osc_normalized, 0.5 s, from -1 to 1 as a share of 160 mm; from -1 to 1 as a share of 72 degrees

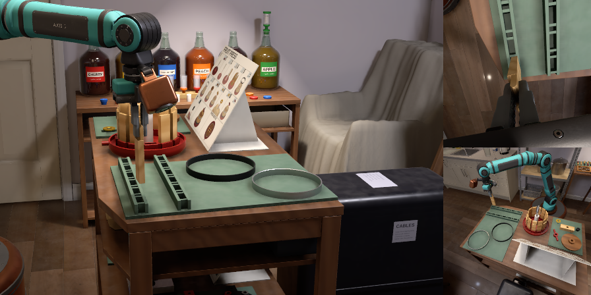R 533 -630 192, 1 0 -100, 100 -4 1, 7. Camera 154 -1996 594, 37 88 -30, 92 -39 1

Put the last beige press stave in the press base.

[0.278, 0.732, 0.038, 0.019, -0.032, 0.382, 1.00]
